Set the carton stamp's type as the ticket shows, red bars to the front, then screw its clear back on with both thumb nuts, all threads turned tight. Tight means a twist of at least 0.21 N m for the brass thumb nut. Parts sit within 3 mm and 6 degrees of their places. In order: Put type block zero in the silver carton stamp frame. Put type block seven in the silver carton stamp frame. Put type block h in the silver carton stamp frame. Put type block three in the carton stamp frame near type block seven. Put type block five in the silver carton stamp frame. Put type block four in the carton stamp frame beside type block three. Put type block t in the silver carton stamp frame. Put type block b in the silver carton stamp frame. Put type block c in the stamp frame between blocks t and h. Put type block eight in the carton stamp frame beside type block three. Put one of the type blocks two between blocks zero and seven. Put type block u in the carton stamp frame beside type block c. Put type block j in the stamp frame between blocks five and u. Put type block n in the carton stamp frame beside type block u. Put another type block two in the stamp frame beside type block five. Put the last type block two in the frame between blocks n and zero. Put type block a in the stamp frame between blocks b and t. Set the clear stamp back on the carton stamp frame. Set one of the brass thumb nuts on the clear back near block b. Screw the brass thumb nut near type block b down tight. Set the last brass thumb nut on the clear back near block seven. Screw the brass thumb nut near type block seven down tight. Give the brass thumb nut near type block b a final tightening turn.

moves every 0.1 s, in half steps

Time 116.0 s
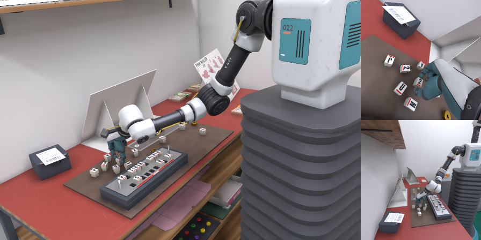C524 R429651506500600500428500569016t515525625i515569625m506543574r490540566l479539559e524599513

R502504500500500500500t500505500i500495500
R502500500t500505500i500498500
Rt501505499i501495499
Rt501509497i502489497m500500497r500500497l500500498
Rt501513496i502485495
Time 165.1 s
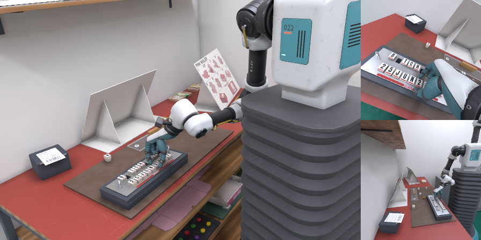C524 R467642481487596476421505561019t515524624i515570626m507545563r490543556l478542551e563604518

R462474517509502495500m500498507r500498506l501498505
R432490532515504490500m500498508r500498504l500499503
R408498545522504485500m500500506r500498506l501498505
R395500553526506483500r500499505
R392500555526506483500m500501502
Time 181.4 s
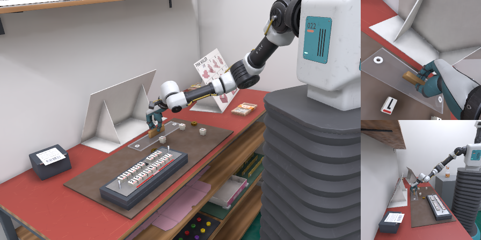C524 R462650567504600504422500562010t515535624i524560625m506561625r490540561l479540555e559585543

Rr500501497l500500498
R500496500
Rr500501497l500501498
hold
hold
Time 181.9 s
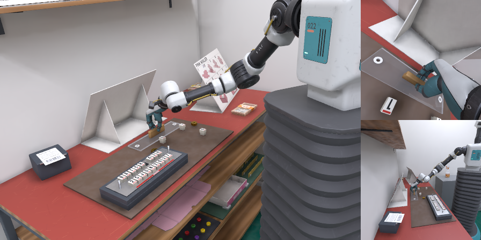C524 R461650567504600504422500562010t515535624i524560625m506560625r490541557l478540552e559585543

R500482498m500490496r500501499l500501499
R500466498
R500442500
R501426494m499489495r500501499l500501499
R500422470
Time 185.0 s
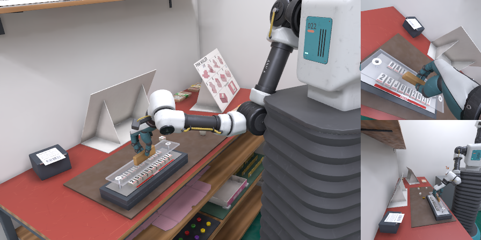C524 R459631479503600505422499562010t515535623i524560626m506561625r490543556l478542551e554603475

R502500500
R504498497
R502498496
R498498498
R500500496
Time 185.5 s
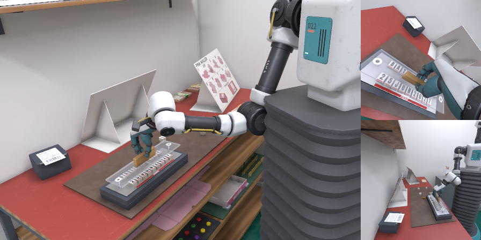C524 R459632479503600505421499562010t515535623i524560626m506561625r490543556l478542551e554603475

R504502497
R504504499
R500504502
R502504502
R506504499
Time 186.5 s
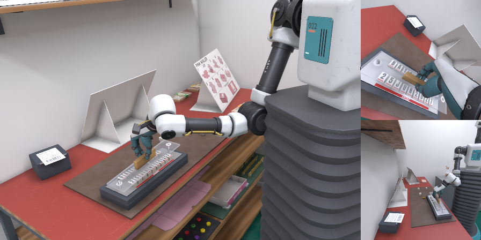C524 R459634479502600505421499562010t515534624i524560625m506560624r490543556l478542551e554604476

hold
hold
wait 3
R502496502496500503500
R501496508489498509500
R503498510487496510500
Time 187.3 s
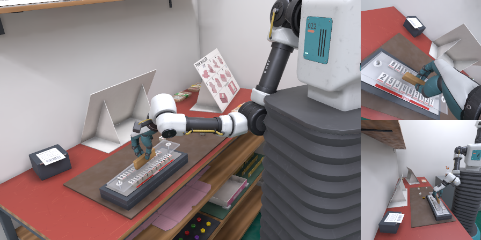C524 R459634480500600502421499561010t515534624i524560625m506560624r490543556l478542551e555604477

R507496505
R506494497
R500494496
R494496497
R498498498
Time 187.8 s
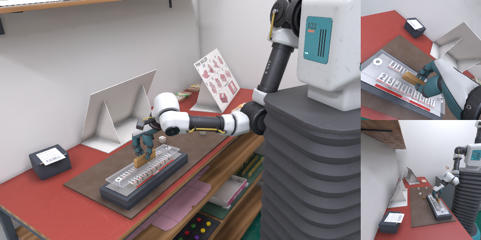C524 R459634480498600498420499561010t515534624i524560625m506560624r490543556l478542551e557605479

R505500495
R504500497
R502500502t502522491m499489495
R500500504
R504500500
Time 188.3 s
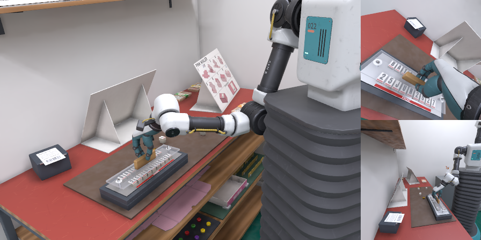C524 R459635480497600498420499561010t515534624i524560625m506560624r490543556l478542551e557605480

R506500497
R500500498
R496500500
R498498500
R504498499
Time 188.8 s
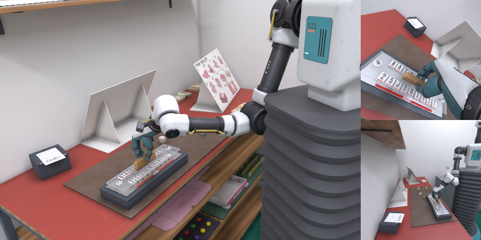C524 R459636480497600498420499561010t514534624i524559625m505560624r490543556l478542551e557605480

hold
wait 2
R502500498t501512496i499494498m500495498
Rt500499500i500499500m500499500
Rt500498500i500502500m500502500
Rt500496500i500504500m500504500
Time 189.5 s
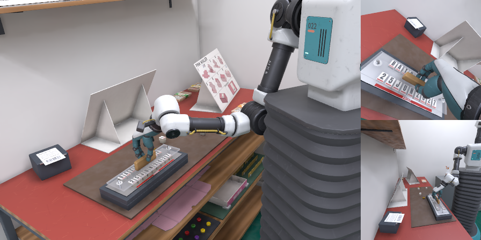C524 R459636480497600498420499561014t514532624i524561626m505561624r490543556l478542551e557605480

Rt500494500i500508500m500507500r500499502l500499501
Rt500494501i500508500m500507501r500497503l501497503
Ri500504500m501504501r500498506l500499504
Rr500499504l501498504
Rt501500500r500500503l501499506
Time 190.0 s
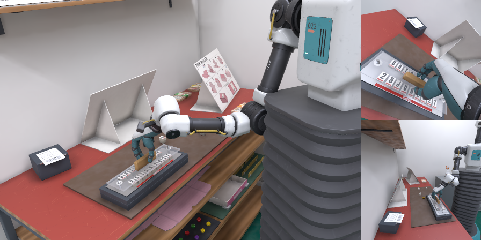C524 R459637480497600498420499561028t514525625i524568626m506568625r490540561l478539555e558605480

Rr500500502
Rr500500502l500500503
Rr500500502
Rr500500502
R502492498r500500502
R502472498r500500502
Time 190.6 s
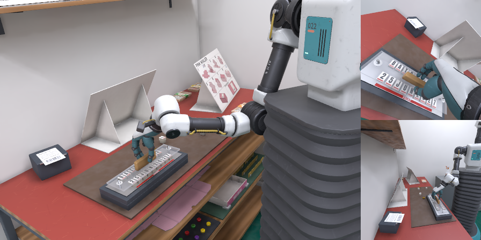C524 R459636480498600498420499561027t515526624i524568626m506568625r490540565l478539559e558605480

R502452502500498500500t500494500i500506500m500505500
R503454525500484500500t500493500i500507500m500507500
R506470551500466500500
R508492582502446498500
R510510600502434498500
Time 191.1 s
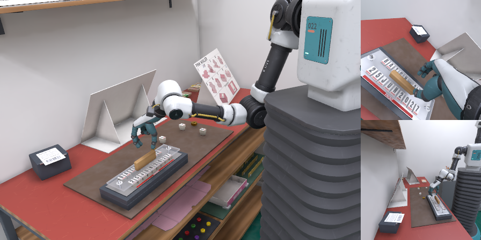C524 R460629493499600499407499536041t515519624i524575626m506575625r490540566l478539559e558606495

R511522606502428498500
R511528602500428500500
R512534600500428500500
R512540596500432500500
R508544582500444500500
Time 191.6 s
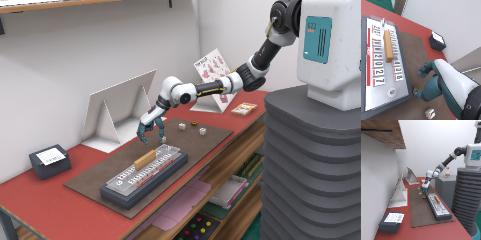C524 R463639519501600500404501474041t515519624i524575626m506575625r490540566l478539559e564588542

R504546561500460502500
R502534534500478502500
R502518516500490500500
hold
R500500500
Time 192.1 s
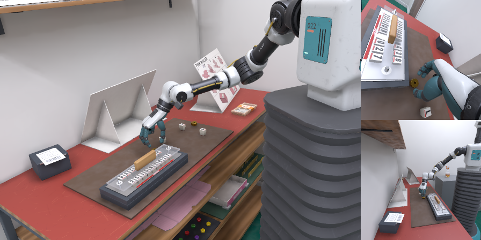C524 R463645526500600500409500460041t515519624i524575626m506575625r490540566l478539559e563582548

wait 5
R502498496
hold
hold
R500498498
hold
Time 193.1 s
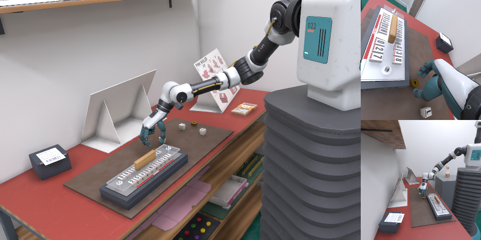C524 R463646526500600500408500460041t515519624i524575626m506575625r490540566l478539559e563583547

hold
R499512496
R495526495
R497536496
R498532498t500506500i500494500m500495500
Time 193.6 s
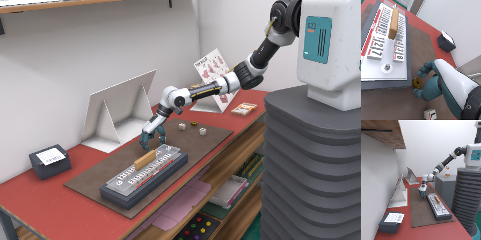C524 R463652525500600499408500460041t515519624i524575626m506575625r490540566l478539559e562586543

R500526498
R500514498i500494500m500495500
Rt500505500i500494500m500495500
Rt500504500m500495500
Ri500498499m500498499
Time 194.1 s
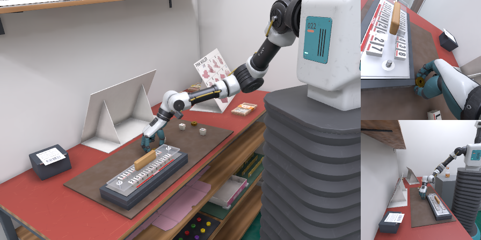C524 R463655525500600500408500460024t515527625i524565626m506567626r490540566l478539559e562589540

Rt500507499i499496499m500497499r500501498l501500499
Rt501512497i499494499m500495498r500500497l501500497
Rt501513496i499494498m500494498
Rt501514496i499492498m499492498r500500497l501500497
Rt501511497i499493498r500500497l501500498
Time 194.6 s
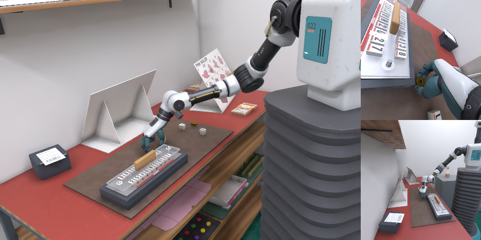C524 R463655525500600500408500460021t515529624i524564625m506566625r490540562l479539556e562589540

Rl500500498
R500488498m500493498r500500497l500500498
R500474498t501509498i499495499m500495498l500500498
R498450486500492500500t500508498i499496499m500496498r500501497l500501498
R491420461500482500500t500506499m500497499
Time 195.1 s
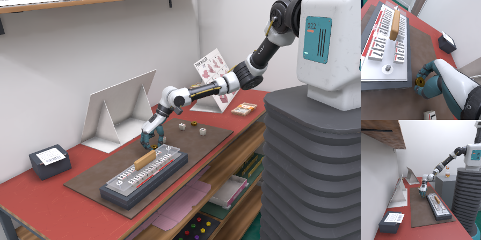C524 R462648523500600500410500456021t515528624i523564625m506566625r491540558l479540553e562586543

R479408427500468500500t500505499i500497499r499501499
R470418400500456500500t500504499i500498499m500498499r499501500l500501500
R466434385500448500500r499501501l500501501
R465444379500446500500i500499500r500501502l500500502
R463452376500446500500t501507498i500497499m500497499r500500502
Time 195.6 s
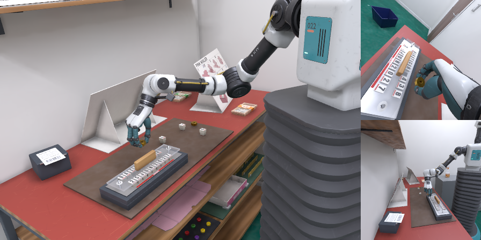C524 R454630497500600500435500424022t515528624i524564625m506566625r490542559l478541554e548590531

R465462379500446500500t501511497i499495499m500495499r500501500l501500500
R467470381500446500500r500501498l500501498
R467480381500446500500t501512497i499494499m500493498
R466490385500448500500r500501497l500501498
R468500387500450500500t501510498m500494498
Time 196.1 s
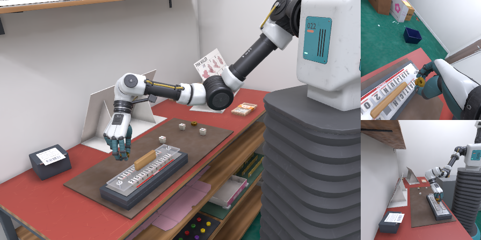C524 R444626467500600500478500403021t515529624i524563625m506566625r490543557l478542552e527587499

R476516406500458500500t501509498i499496498m500495498
R484540434500470502500t501507499i499497499m500496499
R493544461500480502500t501505499i499498499m500497499r500500501
R500528482m500498499r500499502l501499501
R501508494t500504499i500498500l501499502
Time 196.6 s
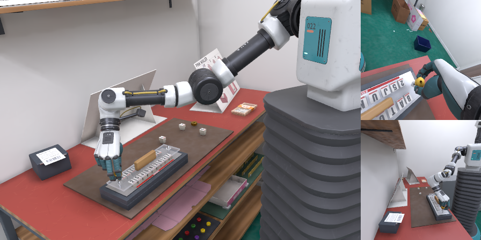C524 R440635454500600500498500400022t515528624i523564625m506566625r490542558l479541552e516575482

R502500496500500502500r500499503l501499503
Rt500505499
hold
Rt500504499
hold
Rt500503499r500499501l500499501
hold
Rt501505499
R504496500t501507499i499497499m500497499
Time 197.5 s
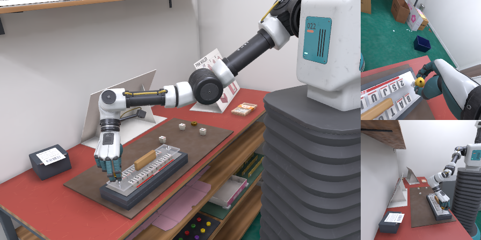C524 R440635453500600500498500400023t515527624i524564626m506566625r490541561l479540555e516575482

R506494501t501509498m500496499r500501498l500501499
R506494501i499496499l500501498
Rt501507498r500501497
Rt500506499i500497499m500497499l500501498
Rt500505499
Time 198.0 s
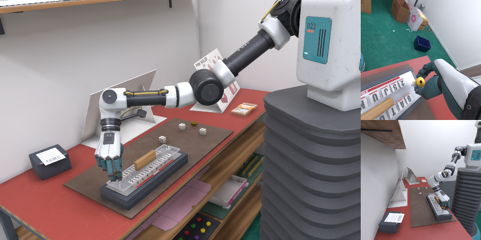C524 R440635454500600500498500400022t515528624i524564626m506566625r490542558l478541553e516576482

Rl501500500
R504500500t501505499i499498499r500500501
R504504500m500498499l501499501
R504506500r500500502l500500501
R504506500t501507498i500497499m500497499
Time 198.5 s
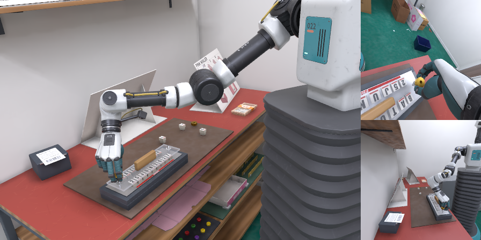C524 R440636454500600500498500400022t515528624i523564625m506566625r490542559l479540553e516576482

R504506499t501509498i500496499m500496499r499500499
R504506499t501510498i499495499m500495499r499501498l500501498
R502506498t501511497i499494498m500494498r500501497
R502506500i499494499
R504506500t501509498i499495499m500495498l500500499
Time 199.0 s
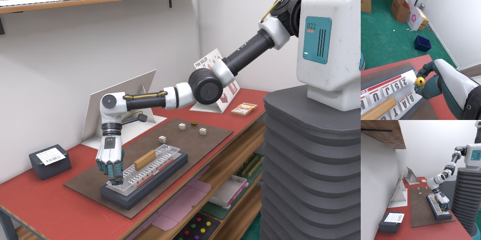C524 R440639454500600500498500400021t515529624i524563625m507566625r490543557l478542552e515575482

R504506500t500508498i499496499r500500499
R502496500t500507499m499496499
hold
hold
Rt500507498m500496499
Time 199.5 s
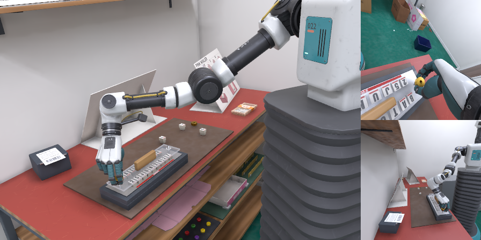C524 R440638454500600500498500400021t515528624i524564625m506566625r490543556l478541551e515575482

hold
hold
R504498500502526498500t500506499i500497499m500497499
R504498500502550498500t500505499r500500501l501500501
R504498499500574500500
R504498499500592500500m500496499
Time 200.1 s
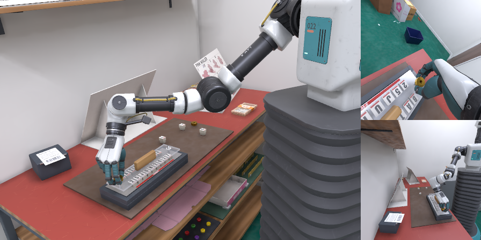C524 R440638454501600500468501405022t514528624i524564625m506567626r490543557l479541552e524585484

R504498499500604500500t501506499
R502498498500608500500
R502498500502608500500i499496499m500495498
R502498500502606500500t501504499m500496499
R502498500502604502500i499497499r500500501
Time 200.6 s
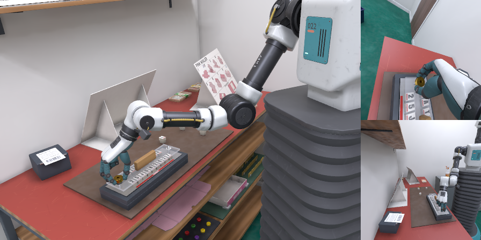C524 R440638453501600499405501469021t515529624i524564625m507567626r490543557l479541552e540597475

R502498500502602502500t501503499l500499501
R504498502502600500500r500499501
R504498502502600498500t501505499i499496499m499495498
R502498500502600498500t500507498i499495499m499494498r499500500
R502498500504598500500t500505499i499496499m500496499r500500499
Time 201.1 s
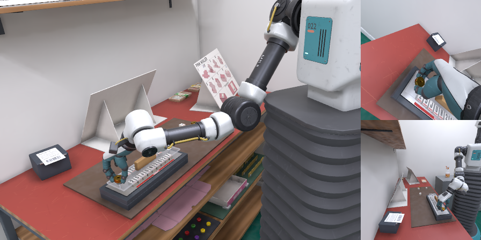C524 R440639454501600498416501554021t516529624i524564625m506567625r490542559l478540553e539592462

R504496500504584500500t500501500i500499500m501500500
R506496501502552500500t500498500i500502500m501502500r501500500
R506496501500496500500t500497500i500504500m500504500
R508494501500446500500t500497500
R506494503500414500500
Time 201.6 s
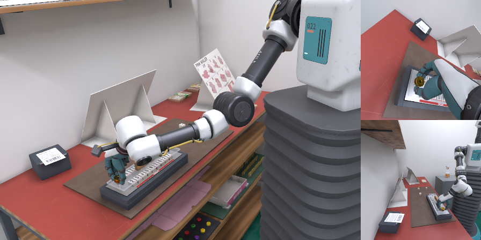C524 R440639454500600500430501571028t516526624i524568625m507570626r491542558l478540553e536589459

R504494500500402500500
R500496500500400500500
R500496498498398502500
R502496498498398502500
R502494498500398502500
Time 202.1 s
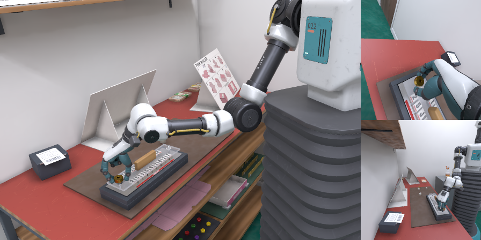C524 R441639454501600500400501490030t516525624i524569625m507571626r491542558l478540553e542597472

R502494498500396500500
R500494500498394500500
R500496500498396500500
R500496500498398500500i500501500r499499502l500500502
R502494498498402498500t499503500i499498500m500497500r499498507l500499506
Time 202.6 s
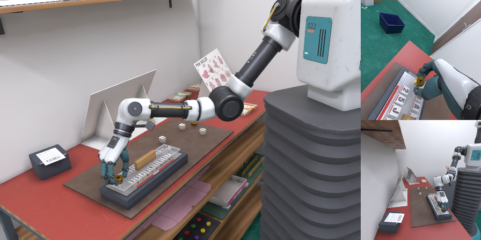C524 R440639454500600501448501415030t516525624i524568625m507571626r491542559l478540554e530591484

R502492498498412498500i499499500m500498499
R502492498498430498500t500508499i499497500m500496499r500500503l501499503
R502494500498470500500t501512497i499495499m500494498r500501498l501500498
R504494499500520500500t501514496i500494498m499494498r500500497
R504494499500554500500t500514496i500493498m499494498r500500497
